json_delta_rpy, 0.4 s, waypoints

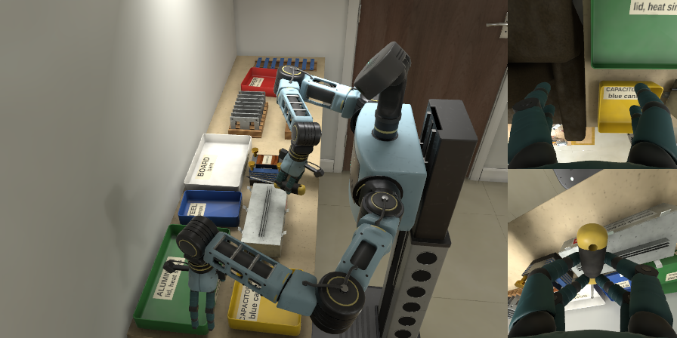R 316 -36 147, 25 -11 -96, 37 93 -1, 24, tips 19 -20 129, 19 20 129, -19 12 130, -19 -12 130. L 460 414 166, 0 0 -100, 0 -100 0, 112, tips 19 66 131, 19 -66 131, -19 -66 131, -19 66 131. Base. Camera 225 1000 1069, 14 -76 -64, -99 -15 -5

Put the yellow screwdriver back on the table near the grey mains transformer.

{"right": {"position": {"x": 10.9, "y": -46.5, "z": -0.3}, "rotation": {"roll": -0.9, "pitch": 0.1, "yaw": -21.3}, "grip": 0.08, "thumb": {"thumb_x": -0.3, "thumb_y": 40.0, "thumb_z": -27.0}, "index": {"index_x": 1.0, "index_y": -51.1, "index_z": -59.0}, "middle": {"middle_x": 2.0, "middle_y": -46.0, "middle_z": -41.1}, "ring": {"ring_x": 2.0, "ring_y": 45.9, "ring_z": -43.0}}, "left": {"position": {"x": 0.0, "y": 0.0, "z": -0.1}, "rotation": {"roll": 0.0, "pitch": -0.1, "yaw": 0.0}}, "base": {"forward": 0.1, "left": 0.0, "turn_left": 0.0}}
